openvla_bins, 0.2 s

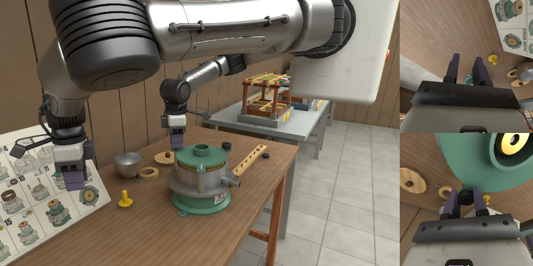R -77 32 877, -1 94 34, 18 34 -93, 29. L -289 112 620, -1 94 34, -24 -33 91, 30. Base. Camera 505, 1 -94 -34

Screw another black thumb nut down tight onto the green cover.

128 128 128 127 207 157 0 128 128 128 128 128 128 80 128 128 128
